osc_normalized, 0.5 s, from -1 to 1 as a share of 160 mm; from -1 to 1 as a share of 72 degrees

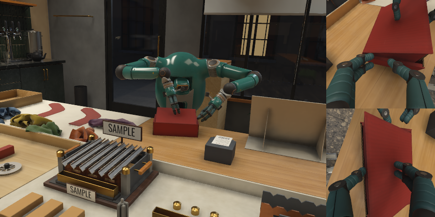R 550 -12 108, 27 35 -90, 95 3 30, 63, tips 0 -41 146, 12 38 147, -12 39 146. L 601 126 95, 31 -67 -68, -95 -24 -21, 30, tips 0 24 145, 12 -23 147, -12 -23 146. Base. Camera 2037 7 530, -96 -6 -26, -8 100 4

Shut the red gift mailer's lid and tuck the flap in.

[-0.084, -0.006, 0.007, -0.005, 0.079, 0.004, 0.19, 0.000, 0.009, -0.003, 0.000, 0.000, 0.000, 0.000, -0.006, -0.001, 0.005, -0.009, 0.054, 0.000, 0.005, 0.016, 0.49, 0.000, 0.000, 0.000, 0.000, 0.000, 0.000, 0.000, 0.000, 0.000, 0.000, 0.000, 0.000]
